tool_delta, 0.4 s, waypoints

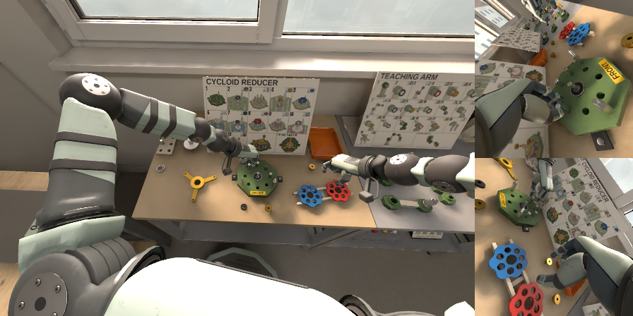R 304 516 271, 0 100 1, -54 -1 84, 26, tips 13 12 105, 12 66 105, 5 36 62, -9 34 56. L 44 585 359, 5 100 2, -95 6 -30, 4, tips 13 -30 104, 20 -46 105, 5 -45 105, -8 -35 47. Base. Head 12 56. Camera 637, 0 83 55, 100 0 0

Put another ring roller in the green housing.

R500500500500500500501t500499500i500500500m500500500r500500500 L499501507500500500496t501490497i498506498m500504498r500500500 B500500500
